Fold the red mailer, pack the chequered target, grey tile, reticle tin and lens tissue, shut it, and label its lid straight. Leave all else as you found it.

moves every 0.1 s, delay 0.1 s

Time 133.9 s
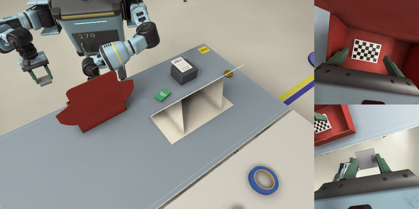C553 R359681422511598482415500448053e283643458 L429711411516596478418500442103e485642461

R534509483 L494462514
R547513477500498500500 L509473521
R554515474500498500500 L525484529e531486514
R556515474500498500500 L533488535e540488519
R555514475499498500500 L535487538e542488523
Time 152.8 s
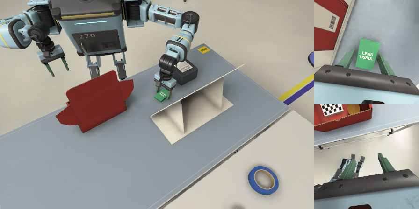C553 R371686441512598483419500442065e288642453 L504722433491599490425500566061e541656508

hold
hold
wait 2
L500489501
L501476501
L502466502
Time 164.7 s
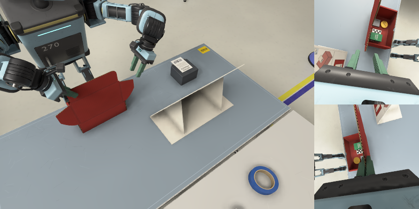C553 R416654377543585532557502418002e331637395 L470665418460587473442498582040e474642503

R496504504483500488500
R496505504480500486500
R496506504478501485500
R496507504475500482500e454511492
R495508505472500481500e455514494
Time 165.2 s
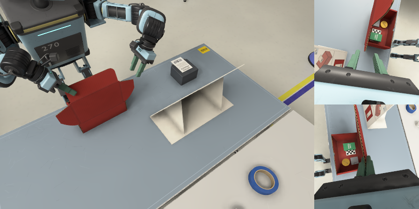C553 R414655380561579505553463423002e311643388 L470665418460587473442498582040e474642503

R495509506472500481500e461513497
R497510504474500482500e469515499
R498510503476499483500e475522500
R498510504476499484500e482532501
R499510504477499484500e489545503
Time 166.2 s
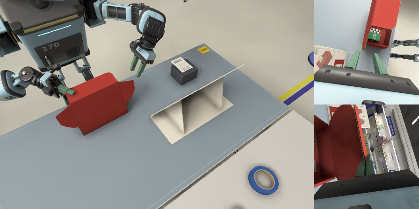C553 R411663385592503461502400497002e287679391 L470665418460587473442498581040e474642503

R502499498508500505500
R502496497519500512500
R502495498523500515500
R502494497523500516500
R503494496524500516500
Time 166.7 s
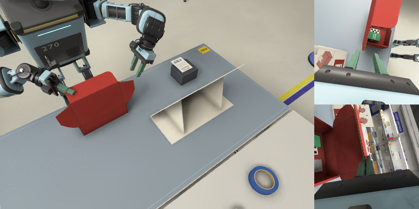C553 R411661384590521463515403480002e289669389 L470665418460587473442498582040e474642503

R503493496525501517500e522481496
R503492497524500516528e528494498
R502494498518499512500e524496500
R499495498511500507533
R485495491505500503500
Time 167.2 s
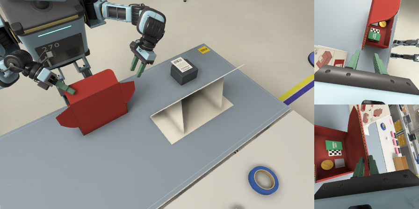C553 R412657382578560481541429443022e300658387 L470665417460587473442498581040e474642503

R471496483503500502500
R466499476506501505500
R469503474512501510500
R478507476519501515500
R486510479524500519500 L500502500500500500491
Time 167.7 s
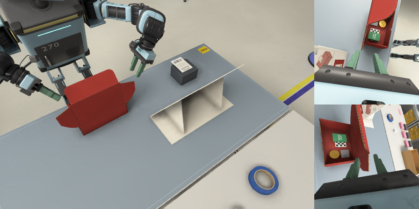C553 R398656373571570489547442433041e294656387 L470665418460587473442498582040e474642503

R490512482524500520500 L497509497
R492512485522501518500 L493518494
R494514488519501516490 L490522493
R500523493513500511500 L489523493
R507532500507500506500 L490521494
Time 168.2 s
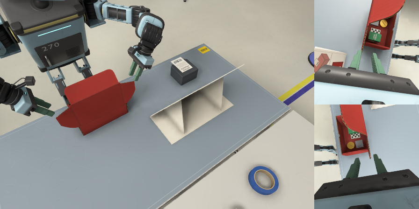C553 R393662363544587523558493419035e311649388 L467671416460587473442498582031e474646503

R510533504503501503500e506511500 L493519496
R510525504500501501469e501510499 L496519497503500500469
R506514500e498508500
L496519497
R501501498
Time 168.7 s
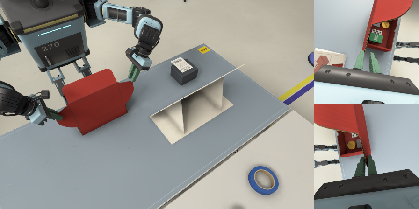C553 R397675365539588528557501418005e315654388 L466672415461587470441501581009e475647503

L497519497503501500500
hold
hold
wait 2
R501502498
R501502497
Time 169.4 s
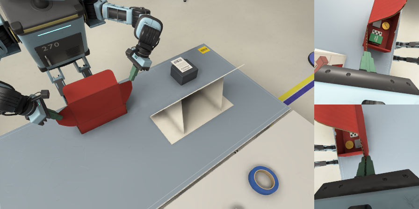C553 R397675365540588527557499418002e314654388 L466672415460587470441501581000e475647503

hold
R501503497502500501500
hold
hold
L502508500e500496500
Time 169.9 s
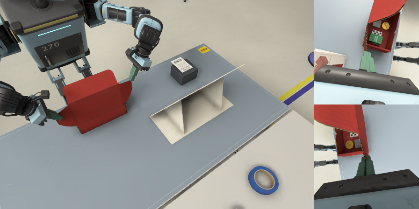C553 R397675365540588527558499418002e315654388 L466672415460587470441501581000e475647503

L506498504e500492500
L510489506
L510481506501500500540
L507484505
L505489503
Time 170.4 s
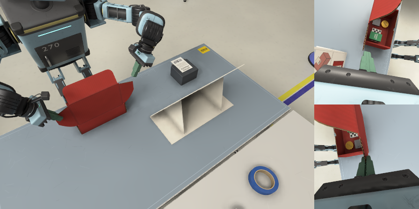C553 R397675364540587528557501418002e315654389 L469667417460587473442498581005e475644503

L503495501
hold
L500500500
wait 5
L500502499
hold
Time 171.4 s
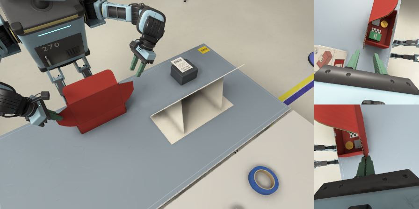C553 R397675364540587528557501418002e315653389 L470665418460587473442498581040e474642503

hold
hold
L496510494500501500494
L493518489500502500500
L492522486500502500500
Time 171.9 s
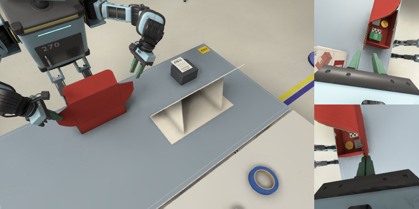C553 R397675364540587528557501418002e315653389 L469668416460588473443498582034e474643502

L492521487500502500500
L493518489
L495514491500501500500
L496508494
hold
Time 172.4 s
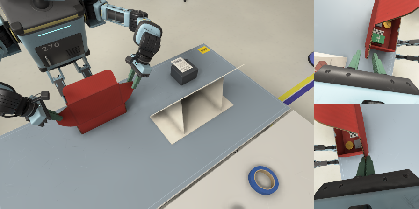C553 R397675364540587528557501418002e315653389 L465677410459587475445498584034e471648497

hold
L501500500500500500466
hold
L500500500
hold
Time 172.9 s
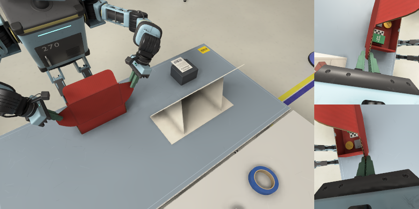C553 R397675364540587528557501418002e315653389 L465677410459587475445498584011e471648496

hold
hold
R498502504500515501500 L496500504500486500500e512499520
R495502507500530501500 L492500509500472500500
R495501512499536500500 L486500511499467499500
R496501514499537500500e469502498 L485500510499465499500
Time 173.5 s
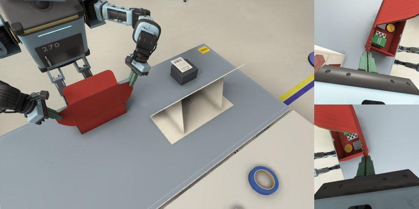C553 R396675366544588519539501408002e308656387 L464677412465588467429498570002e476648504

R498501515499537500500e478496499 L484500509499464499500
R500501516499536499500 L483500507499465499500
R502501517499535499500e500503500 L483501505498465500500
R503502517499535498500e512511501 L482502504497465500500
R504503517498535496500e518511501 L481503503496465499500e495506486
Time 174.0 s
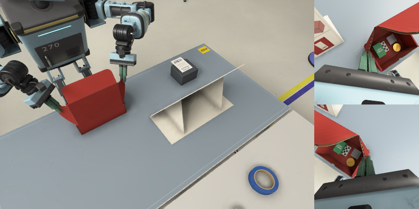C553 R395675374548586484471498404002e298656387 L455677416496586450401501510002e480645516

R506503518497536495500 L480504502494465499500e492524474
R505505519494534492500 L481507502490466498500e490526472
R504508519491531488500 L481510503486469497500
R499512518487521485500 L483514507482478494500
R494516517483509485500e497524503 L488518512480491490500
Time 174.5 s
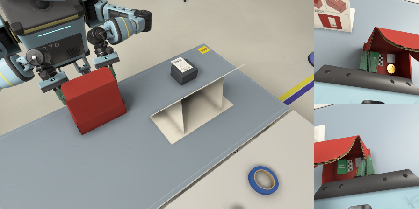C553 R397678384537576447418499443002e309661388 L444680418534576445415501448002e476652505

R491518515481502486500e489527503 L491520513480498488500
R492518513481500487500 L493520512481499488500
R493518510482499488500 L495520509483500488500
R494518507483499489500 L496520508484501488518
R495514506487498492500 L498515506488501491500
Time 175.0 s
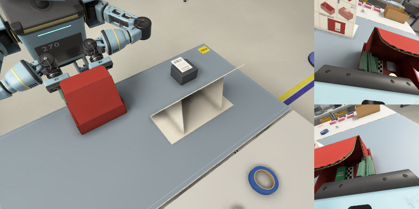C553 R393688392548541423415502448002e306674390 L439690424552542425419497442002e476664506

R497507503493498497500 L499508503495501495500
R499503501 L495500509503501500500e501495500
L487495521510501506490e502489499
R500502500499500499500 L499492526514500509500
R500502500499500499500 L524494525516500510487
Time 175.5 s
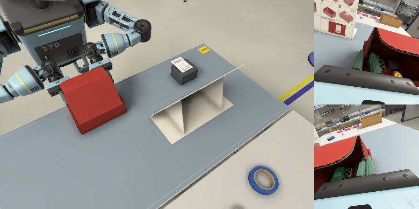C553 R392692393552528419416501446002e303678391 L435693430552536422417498444013e476667507

R500504501498500498500e499501501 L540497513515502513500
R499507501495500496500e499504502 L544501496513505518500
R499509502493500495500 L542503482511507522500
R499508501494500495500 L539503474510508524500
R499505501497500497500 L533505467509508523500e501492502
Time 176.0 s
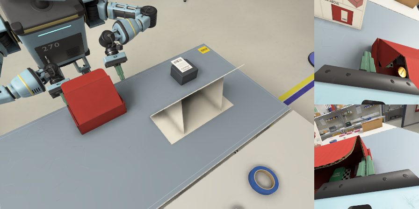C553 R392694394554518418416501446002e303681391 L454693433532567433415488448000e484659531

R499502500499500499500 L525508462509508523500
R500501500500500500518 L516511460509507522500
L508512461508506520500
R499500501502500500500 L502513463508506519500
R496495503507500503500 L494514465508507519500
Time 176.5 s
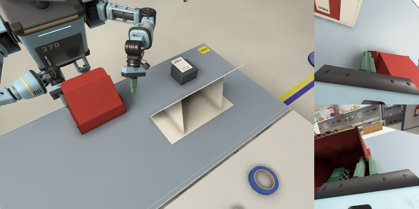C553 R392696394554514417416501446020e303682392 L466697413491582444420461455000e482658520

R492491506512500508500 L487515467507507519500
R488488503515498511500 L482514472507506518500
R484487496517493514500e471485495 L477512481507505516500
R480485492518489515520e460483497 L475510487506504514500
R480482491518488516500e463479497 L478507490505503511500
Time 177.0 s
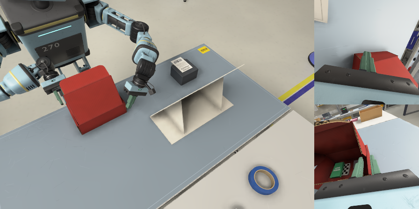C553 R386691395553540425418500442020e297677390 L459704397456580459432440457000e470664496

R483480492517487516500 L482506493504503509500
R487478492516485516500 L487505495503502507500
R490474492513479518500 L493503498
R493469493510473518500 L498500499500500501500
R498467495508471518500
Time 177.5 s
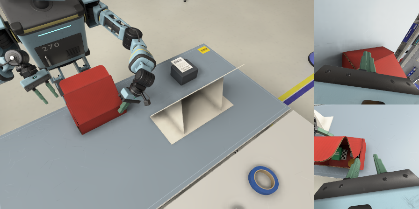C553 R378679390551575458439497421040e282663389 L450707393442574467440433456000e462667487

R503468497508471518500
R509469498508470519500 L501501500
R516470502507471517535
R530473509505474512500
R544477516502477508500e556469506
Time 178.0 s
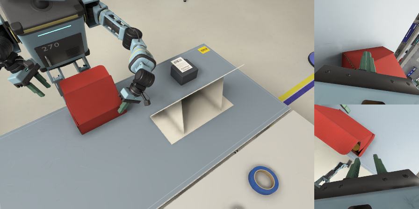C553 R381660389535593495491498400040e296649387 L450707393442574466440433456000e462667487

R553484521500479506500e558469512 Le501498500
R557491524500481504500e560481517
R557499528500481503500e562487522
R554507529500482503500
R547508528499483502500
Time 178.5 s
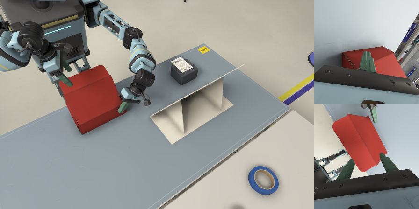C553 R409653401523597510532502405075e329636395 L450707394442574467440433456000e463666487

R539512525499486502500
R532509520500489501500
R524507515500491501500
R512504507
hold
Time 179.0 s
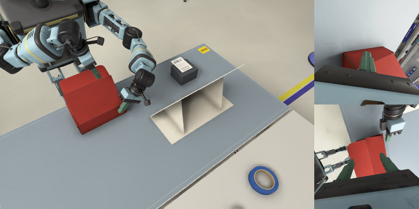C553 R429657413515598515555504417075e351635409 L450707393442574466440433456000e462666487

hold
R500501500
hold
hold
R500499501
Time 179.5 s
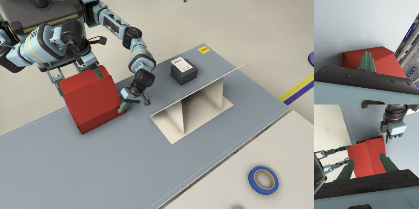C553 R430657414515598514555503417075e351635409 L450707393442574466440433456000e462666487

R499499502 L501499500
hold
R500500501
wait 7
R500500499
R499499499
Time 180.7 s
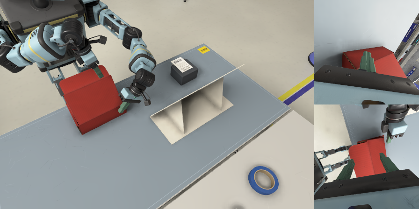C553 R430657414515598514555503417075e351635409 L450707393442574466440433456000e462666486

hold
R500500500
hold
R500503500 L499500501
R498514502 L497500504
R495526505 L495500507
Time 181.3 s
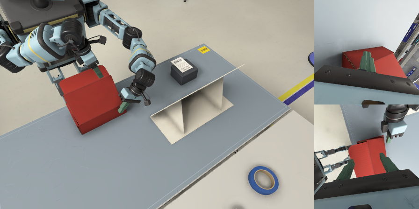C553 R429657414515598514555503417075e351635409 L450707394442574466440433456000e463666487

R489535513e484522483 L496500505
R485539521
R486539520500499500500
R491535514499499499500
R496529507496500497500
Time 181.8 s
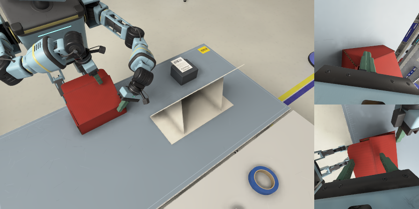C553 R424676422516598514556503417075e344647401 L448707395442574466440433456000e465667490

R500521500491500494497
R503513495488500492500 L500501500
R505507492486500491492
R506502491485500490500
R506501491485500490489e494494497
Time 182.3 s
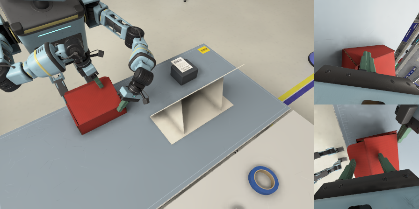C553 R424686422527596497555482418065e339652398 L449707395442574466440433456000e465667490

R506501491485500490500e493494497
R505502492486500490492
R503502495489500492493
R501504498492500495500
R500508501494501496500
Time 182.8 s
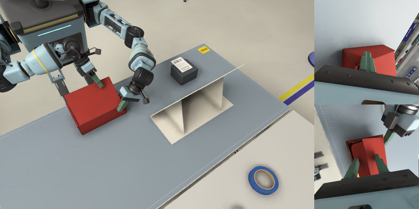C553 R426686419543587474550454427047e336651396 L449707395442574466440433456000e465667489

R498513503494501496500
R498515503494500496500
R497515504496500497503
R497512505504500503500
R496509506512500509506
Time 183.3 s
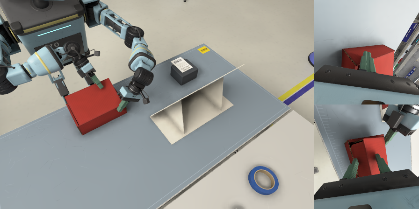C553 R424692421549580466546443432052e335654396 L449707395442574466440433456000e465667490

R495508507516500511500
R495509508518500512506
R495509507518500512500
R497510505517500512500
R498510503516500511500e506506503
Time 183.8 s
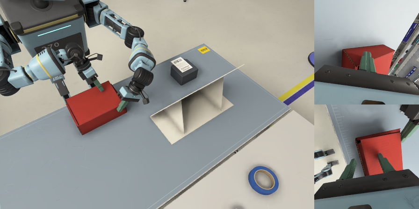C553 R422697424532594490554473420064e337657397 L448707396442574466440433456000e465667490

R499510502514500509500
R499509501510500506500
R500507500505500504503
R500505500502500502500
R500502500
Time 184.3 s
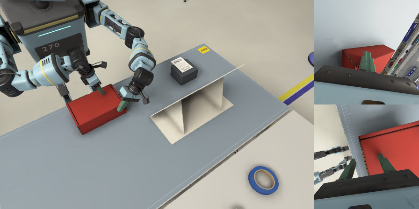C553 R422701425518598511556499417067e339661398 L449707396442574466440433456000e465667490

hold
hold
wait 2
L499500500
hold
hold
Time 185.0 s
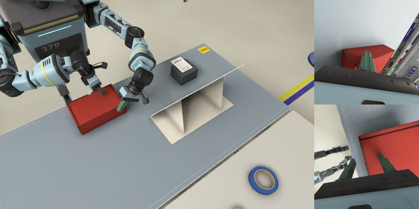C553 R421701425518598511556499417067e339661398 L448707396442574466440433456000e465667490

hold
R499491499 L511489504502500497500
R498480498 L522477509503500493500
R498471498 L526469518504500491500
R498471499 L523470527504500490500
R499481499 L521470533504500490500
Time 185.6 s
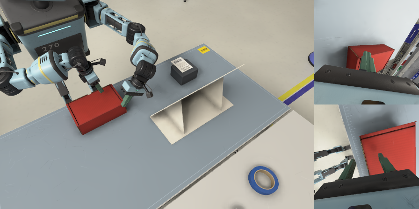C553 R421694425518598511556500417067e339657398 L456699400448580470435440454000e468661492

L518472536505501490500e517478528
R500500500 L515475534505501491500e514478526
L514478531503501491536
L518490532500507486500
L523500535497513480500
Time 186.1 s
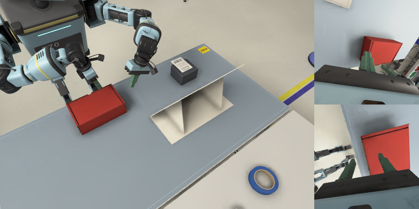C553 R420689425518598511556500417067e339655398 L465684418464590476424457451002e477650507

L527506538496517477500
L529507541495519475500
L530507542495519474500e511499550
Re500498500 L530507542495519473500e508499552
L529506542495519473500e504503555
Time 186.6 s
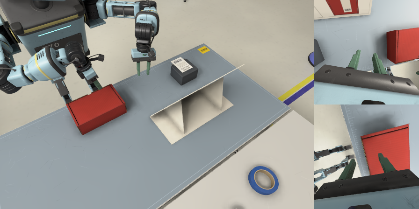C553 R420689425518598511556500417067e340655398 L480686440499596474402494480036e484649530

L530506542495519474500e499503558
L530509543495518474500e495509561
L530506542494519474500e489508564
L530509543496519474500e482510565
L531503541494519473500
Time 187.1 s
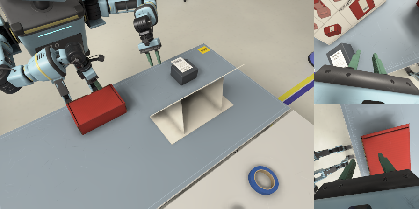C553 R420690425517598512556500417067e339655398 L496691463534584458411543514036e482652563

L530508542495519474500
L529508542495518474500
L527506540495517475500e465498549
L525506537495516477500e468499538
L521504530496514481500e475499527
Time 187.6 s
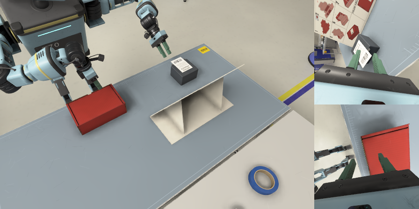C553 R420689425518598511556500417067e339654398 L512694486551557436451581533036e465652595

L516503523497511486500
L510502513498506492500
hold
hold
L500500500500500500500
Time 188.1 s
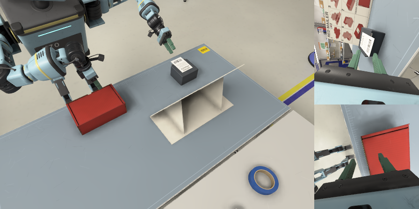C553 R420689425518598511556500417067e339654398 L519695497550542425477591535036e457652604

hold
L500500500
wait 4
L503508494
L506516487500499500500
L509514483
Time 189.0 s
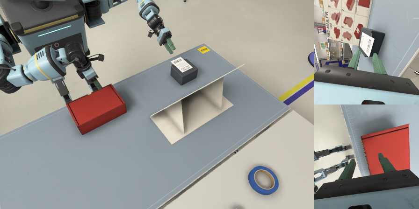C553 R420689425518598511556500417067e339654398 L520697496550542425477591535036e458653603

L511509483
L510505485
L507503489
L504500494
L501500498
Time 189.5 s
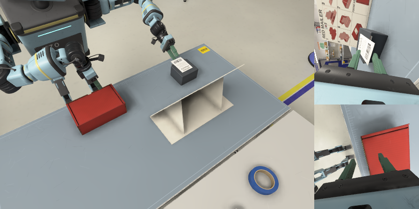C553 R420689425518598511556500417067e339654398 L525702487551542425476591535036e465656595

hold
L500500500500500500464
hold
hold
hold
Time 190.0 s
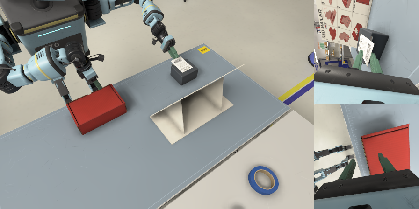C553 R420689425518598511556500417067e339654398 L525702487551542425476591535015e465656595

hold
hold
hold
hold
R494500484506513500460 L498492502
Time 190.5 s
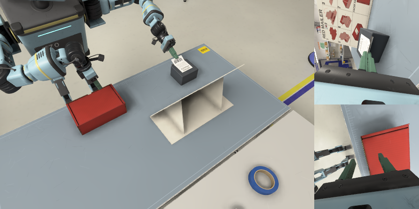C553 R420689425518598511556500417067e339654398 L525701487551542425476591535000e465656595

R489500469512527501460 L497481504
R485499462514533501460 L495471507
R485500464514533500460e471507488 L494465507
R486500464514533500466 L495463507e490493511
R487500464514532501500 L493465504e492496508
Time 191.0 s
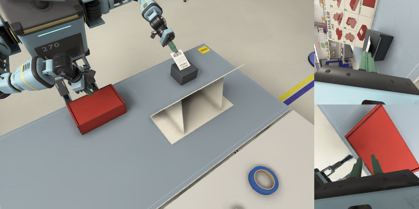C553 R415689410525595521514518403020e328658393 L523690489551542425476591535000e462652598

R487501464513532501500 L483477490e500501500
R486500464513532500500 L471491474
R486500463514532500500 L462496462
R487501464514532501500 L456497457
R488500467512530501500 L454496455
